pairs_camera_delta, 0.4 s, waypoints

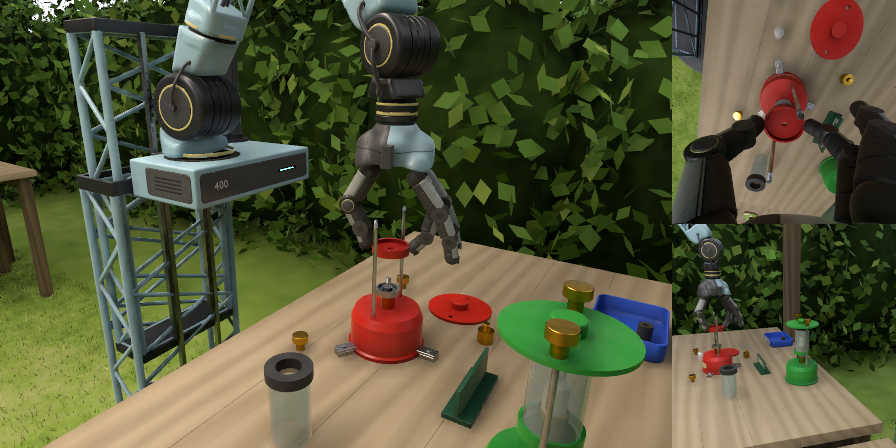R 85 21 727, -1 95 31, 95 10 -28, 52, tips 0 -38 176, 30 95 176, 0 37 178, -30 95 176. Camera 426, 0 -95 -31

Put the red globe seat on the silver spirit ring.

position x=-1 y=+30 z=+10 rotation rx=-0.1 ry=+0.2 rz=-0.4 grip=-14 thumb thumb_x=+0 thumb_y=+9 thumb_z=-2 index index_x=+0 index_y=+0 index_z=+0 middle middle_x=+0 middle_y=-15 middle_z=-3 ring ring_x=+0 ring_y=+0 ring_z=+0
